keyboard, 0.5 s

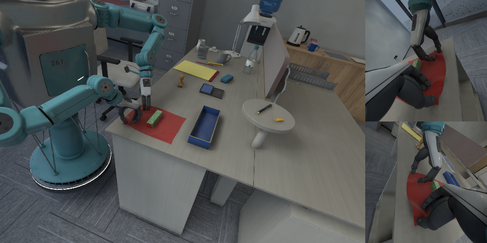R -149 546 646, 0 100 0, 87 0 49, 22, tips 14 26 124, 21 64 125, 4 64 125. L -104 546 766, 0 100 0, -34 0 94, 24, tips 15 -26 124, 21 -65 126, 4 -64 125. Base. Camera 561, 10 62 78, 99 -16 0

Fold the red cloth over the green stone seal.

R> d5 r1 w3 x17 thumb -1 4 1 index 0 -9 0 middle 0 -8 0 L> d2 s6 x18 thumb 0 -6 0 index 0 9 -1 middle 0 8 0
